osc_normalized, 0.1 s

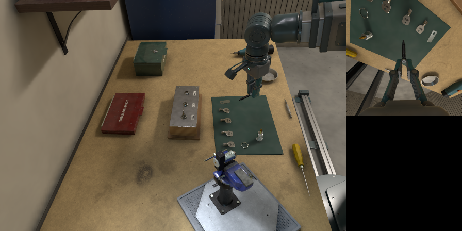R 483 -121 866, -8 -5 -100, 56 -83 0, 11. Camera 633 573 1452, 13 -69 -71, -99 -11 -8

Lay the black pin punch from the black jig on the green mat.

[-0.023, -0.056, -0.098, 0.000, 0.000, 0.000, 1.00]
